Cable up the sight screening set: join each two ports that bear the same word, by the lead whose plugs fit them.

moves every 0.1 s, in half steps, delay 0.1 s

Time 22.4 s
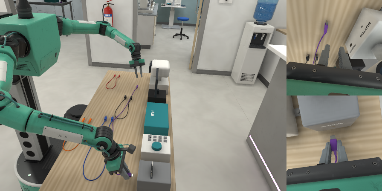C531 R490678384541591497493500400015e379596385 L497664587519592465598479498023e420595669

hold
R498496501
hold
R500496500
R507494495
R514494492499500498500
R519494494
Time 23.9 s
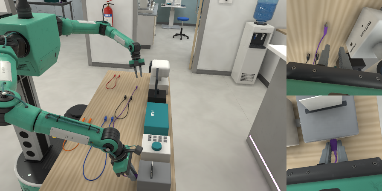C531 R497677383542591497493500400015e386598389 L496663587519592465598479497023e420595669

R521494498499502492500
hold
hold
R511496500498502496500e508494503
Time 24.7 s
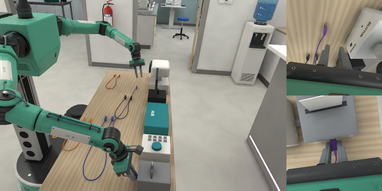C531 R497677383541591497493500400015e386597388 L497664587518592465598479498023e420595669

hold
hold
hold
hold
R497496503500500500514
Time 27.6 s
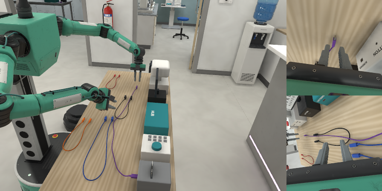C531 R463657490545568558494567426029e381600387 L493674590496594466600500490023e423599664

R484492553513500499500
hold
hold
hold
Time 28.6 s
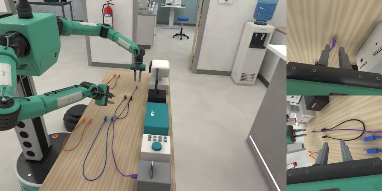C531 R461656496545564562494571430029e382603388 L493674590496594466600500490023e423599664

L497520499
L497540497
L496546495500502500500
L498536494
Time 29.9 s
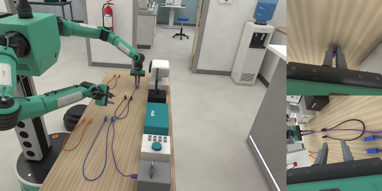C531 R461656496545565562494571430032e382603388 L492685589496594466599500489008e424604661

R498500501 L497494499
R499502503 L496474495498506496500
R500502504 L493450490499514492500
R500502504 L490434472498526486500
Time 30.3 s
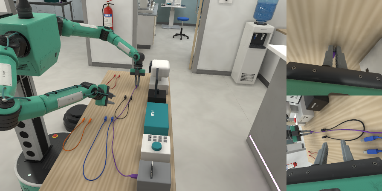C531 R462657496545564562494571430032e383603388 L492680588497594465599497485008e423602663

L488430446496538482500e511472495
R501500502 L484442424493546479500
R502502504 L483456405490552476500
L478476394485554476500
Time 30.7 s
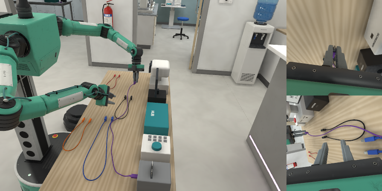C531 R462657497545564562494571430032e383604389 L489668573500592461587481455008e426599660

R499500503 L474488391483554477500
R499500503 L472494390482552479500
R500502504 L470496386480554480500
R500502504 L472496386478554484500e527530438
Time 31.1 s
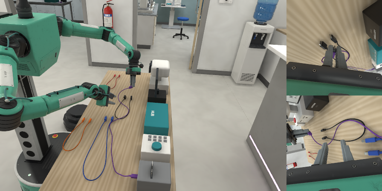C531 R462658498545564562494571430032e384605389 L484667549496587450559462429008e431604651

R500500504 L471496388477552486500
R499500503 L469496389475552487500
R499500503 L467494390475554487500
R500500504 L466496393474554491500
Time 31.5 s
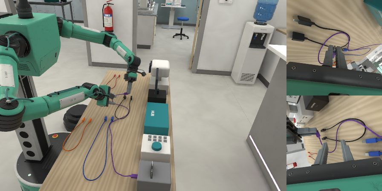C531 R463659498545564562494571430032e384605390 L478666525482578440524444421008e436612635

R502502504 L468494396473550494500
R502504506 L472494410477544497500
R501502506 L474496426480536500500
R501500506 L485496461489520500500
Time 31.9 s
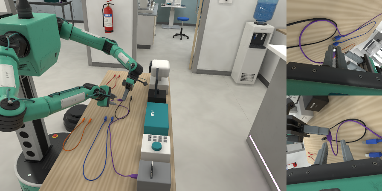C531 R464659499545564562494571430032e385606390 L472666505463567436497431428008e439619616

hold
L499496503
hold
hold
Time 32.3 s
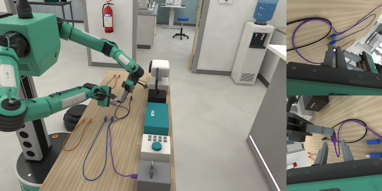C531 R464659499545564562494571430032e385606391 L472665504461567436495429429008e439619614

hold
R510510513500498500500
R519522524 L497498503
R521524528500498500500
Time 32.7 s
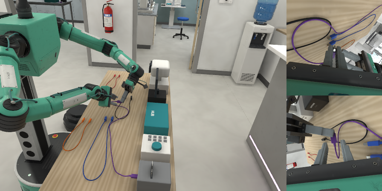C531 R466662501545564562495571430032e388608393 L472665503461567436495430429008e439619614

R516520526
R511514519
R505510511
R501504506
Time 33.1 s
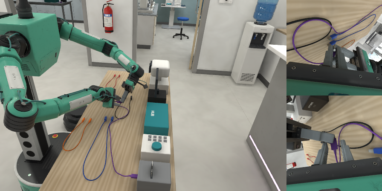C531 R469666505544564562495571430032e392611396 L472665504461567436495430429008e439619614

hold
hold
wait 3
R497496503
hold
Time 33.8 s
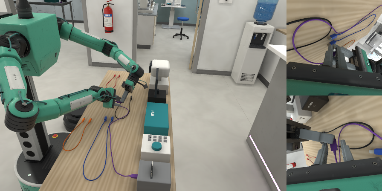C531 R469666505544564562495571430032e392611396 L472665504461567436495430429008e439619614

hold
hold
R499498503499500498468
hold
R496498502500500500500
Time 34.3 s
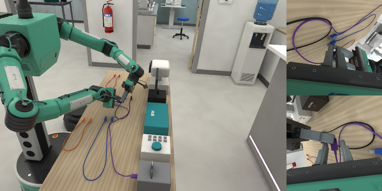C531 R469666505545564562496571430016e392611396 L472665504461567436495430429008e439619614

R498498501 L498498501497502499500
hold
hold
R497498503
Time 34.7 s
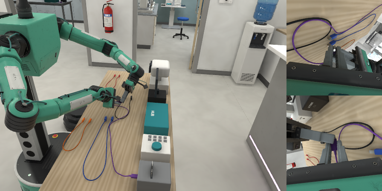C531 R469666505545564562496571430015e392611396 L472666503461566436495429430008e439619614

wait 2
L497498503500500500515
hold
L498498501
L498498501499500498500
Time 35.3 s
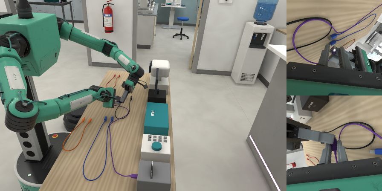C531 R469666506545564562496571430015e392611396 L472666504460566437495429429023e439619614

L506484515
L521458539
R508500492494500501500 L530450554504490500500
R523502473481500502500e519476503 L529462557513474501500
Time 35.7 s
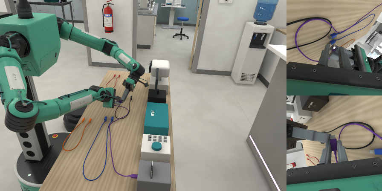C531 R469666505545564562496571430015e392611396 L475660508461567436495430429023e440616619

R540504452468500501500e532462508 L521480554522458501500
R553506436458500503500 L518496551525450502500
R560508428451502504500 L513506551527448506500e496460552
R563510425447502503500 L512510552526448509500e499458542
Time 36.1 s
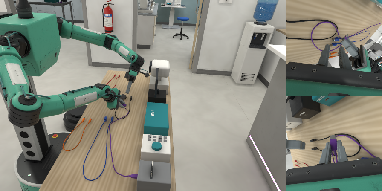C531 R479667494543578544495551414015e399603399 L480658520480577439520442421023e439608632

R563518429447502503500 L512510554524446511500
R562528442448500505500 L511510554523446514500
R556536458453500503500 L508510553522446516500
R546538476460502502500 L506510554521446519500
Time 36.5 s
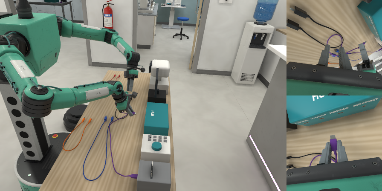C531 R493672480541591512493516402015e410599407 L483660531495586449555460427023e438600639

R529530487472502501500 L505510552520446522500
R512514497 L505508552519446522500
R500502500497500499500 L503508551515446524500
L503506551513446525500
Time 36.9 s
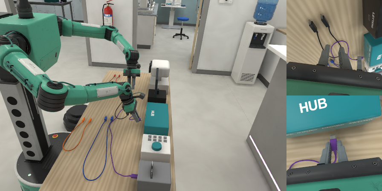C531 R498677477540592497492500400015e415600413 L484663542499592461585480451023e437596643

L503506547510450524500
L502506540508456523500
L501504528503470516500
L498502512501486506500
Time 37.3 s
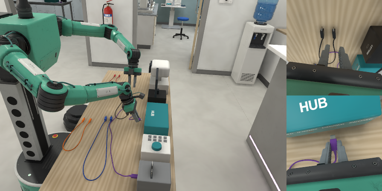C531 R498678477540591497492500400015e415600413 L485664551495594466598498482023e436596646

hold
hold
hold
hold
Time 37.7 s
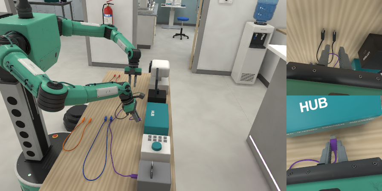C531 R498678477540591497493500400015e415600413 L485665552495594466599500486023e436596646

R506496493
R512494488499500498500
R517494488
R517496495
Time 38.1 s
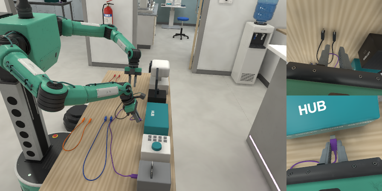C531 R500677476541591497493500400015e415600413 L485665552495594466599500485023e436596646

R515496500e509496511
R515496500499500498500e509496511
R517498499500500496500e509500511
R519496498499500494500 L498498501
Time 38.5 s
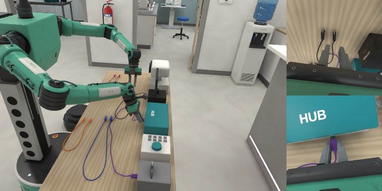C531 R503677475541591497493500400015e416600415 L485664552495594466599499485023e436596646

R523496499499500494500
R527496497
hold
hold
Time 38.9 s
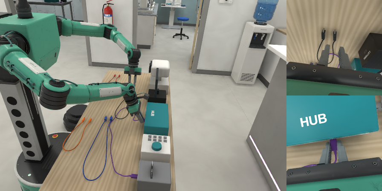C531 R505677475541591497493500400015e417600416 L484664552496594466599499485023e436596646

L503502501501500502500
hold
hold
R513496499500500496500
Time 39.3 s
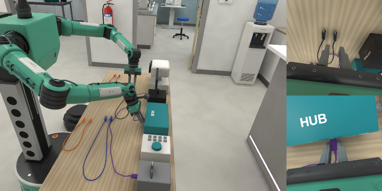C531 R505677475541591497493499400015e417600416 L485664552495594466599500485023e436596646

R504498498501500497500
R500498500
R496498502499500498500
hold
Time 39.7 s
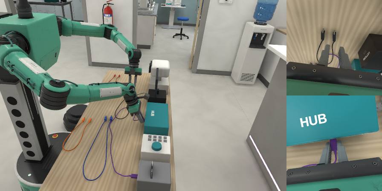C531 R505677475541591497493500400015e417600415 L485665552495594466599500485023e436596646

R498498501500500500500
hold
hold
hold
R496498502
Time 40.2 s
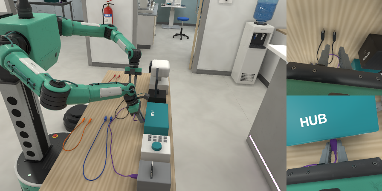C531 R505677475541591497493500400015e417600415 L485664552495594466599500485023e436596646

R496498502500500500514
hold
hold
hold
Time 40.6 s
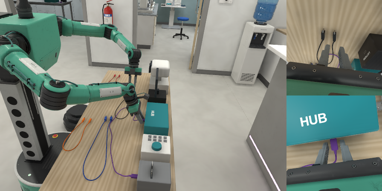C531 R504677475541591497493500400029e417600415 L485664552495594466599500485023e436596646

R493484499 L497508499500496500500
R481460502 L494524496500488500500
R470446515506500499500 L491538495500482500500
R458448538516500497500 L491542495499478498500
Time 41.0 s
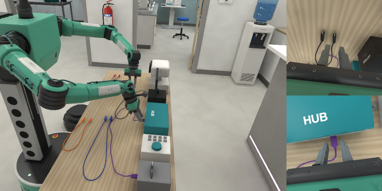C531 R501670476541591498493502400029e415597412 L485669551497594466600500493023e435598646

R448462566525500498500e487496484 L492534497499482498500e500512496
R441472591534500498500e490508491
R439478605539500498500e493522499 L500500500500498500500
R433480612540500498500e491532500
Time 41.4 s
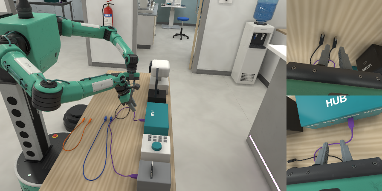C531 R489664494543588519493524403029e412599409 L484674551501594466600500501023e435599646

R435480611540500498500e493536505
R435480611540500498500e496540511
R437480610540500498500
R435478611540498496500
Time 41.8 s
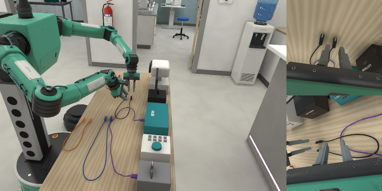C531 R476660518544578544493552415029e410607410 L484674551500594466600500501023e435599646

R439478601536498497500
R445482589531500497500e497552523 L498498501
R464486562523500499500
R483492527
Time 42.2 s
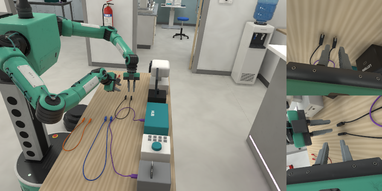C531 R465656536545566560494569428029e410618415 L484674551500594466600500501023e435599646

R496496506504500498500
hold
R497500499
hold
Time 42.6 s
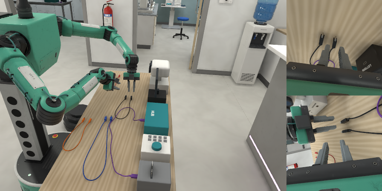C531 R465656537546565561494571429029e409619415 L484674551500594466600500501023e435599646

hold
hold
R497500499
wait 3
L498518496
L499538494
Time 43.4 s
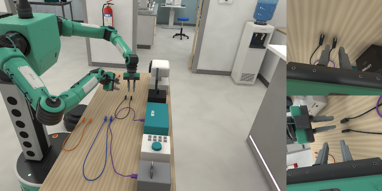C531 R464656537546565561494571429029e409619415 L484675551500594466600500501023e435600645

L499544492
L499538494
L498528494
L497518497
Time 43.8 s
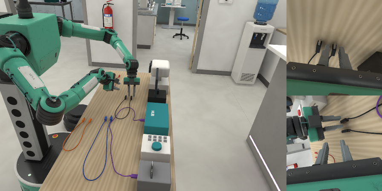C531 R465656537546565561494571429029e409619415 L484684549500594466600500501023e435604643

L497508499
hold
hold
hold
R497498499500500500507 L498496501500500500477
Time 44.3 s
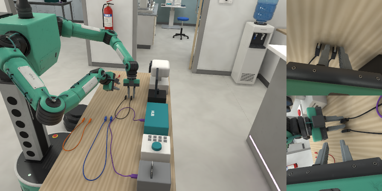C531 R464656537546565561494571429029e409619415 L484685549500594466600500501023e435605642

hold
hold
hold
R501500502 L500492500500506496500
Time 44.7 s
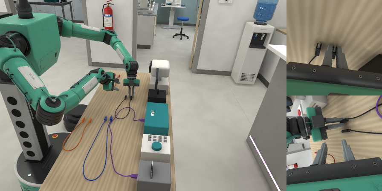C531 R464656537546565561494571429036e409619415 L484685549500594466600500501010e435605642

R502502504 L499482498500520489500
R500504504 L499472498497534484500
R500502504 L497466499496546480500
L495464498494552476500
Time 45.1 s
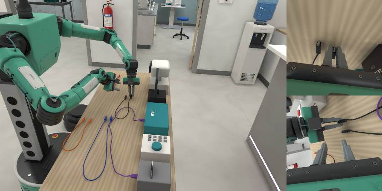C531 R465657537546565561494571429036e409619416 L484680549502593464597489478010e435603644

R499500503 L494468496491554475500
R499502503 L493474494490554476500
R499502503 L491480493487552480500
R501500502 L488482492485554480500
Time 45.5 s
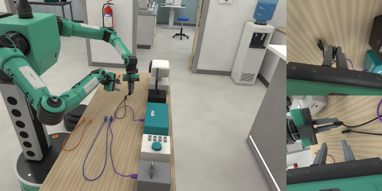C531 R465658538546565561494571429036e410620416 L483674548502590456578471445010e433603648

R501500502 L486484493483554481500
R500500504 L485482491479554483500e492516506
R499502503 L483482492478554485500
R501502502 L483482492477556486500
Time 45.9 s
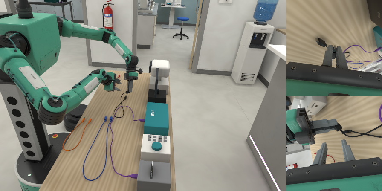C531 R466658539546565561494571429036e410620417 L480671546493583444547453425010e431606650

R501502502 L483484492477556488500
L482484493476554491500
R499500503 L480482494476554495500
R499502503 L482484495477550497500
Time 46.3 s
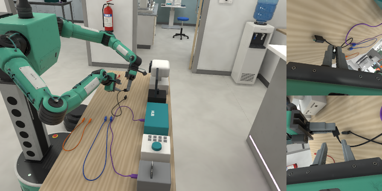C531 R466659539546565561494571429036e410620418 L477668545474573437512437423010e430612648

R502504504 L483486496480544498500
R502502504 L488488497485532500500
hold
L496498500
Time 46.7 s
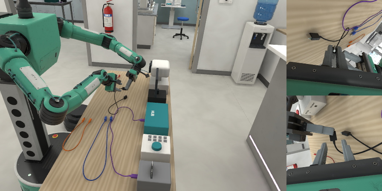C531 R467660540546565561494571429036e410621418 L475666544460566436495429430010e431615643

R498498501
hold
R503504507
R513512516498498501500
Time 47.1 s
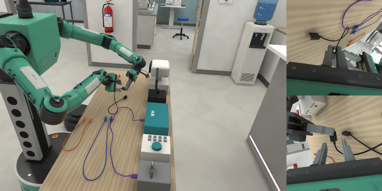C531 R467660540546565561494571429036e411621419 L475666544460566436495429430010e431615644

R520520522
R519520522499498498500
R511518519
R507512512500500500500
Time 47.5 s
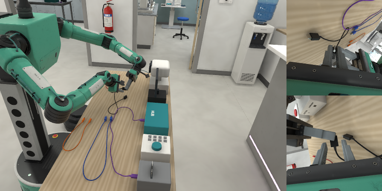C531 R471664545545565561496570429036e413623424 L475666544460566436495429430010e431615644

R503506507
hold
hold
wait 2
R497498499500500500464
